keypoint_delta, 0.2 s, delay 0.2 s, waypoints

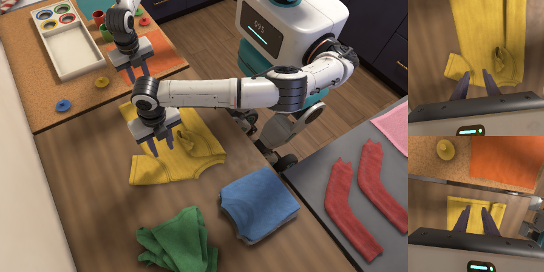R -223 727 653, 4 100 2, 85 -4 53, 34. L -131 725 392, 0 100 0, 85 0 52, 40. Base. Camera 808, -1 86 52, 100 1 0

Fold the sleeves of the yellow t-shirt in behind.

R500494501488498492496502496 L498494500500500500500500500 B500500500
